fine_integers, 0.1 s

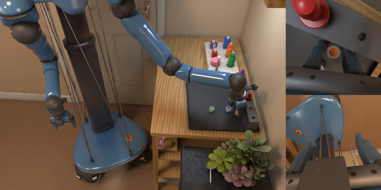R 148 -225 727, -14 2 -99, -35 -94 3, 94. L 549 619 845, 7 25 -97, 97 -26 0, 42. Base. Camera 1098 -107 1821, -65 25 -72, 40 91 -5
14756,-22479,72679,30800,-5554,-2193,9400,54868,61872,84506,-23550,-18031,-3079,4196,0,0,0

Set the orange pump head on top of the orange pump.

14780,-22472,72658,30801,-5554,-2190,9400,54871,61866,84499,-23552,-18026,-3088,2196,0,-3,0
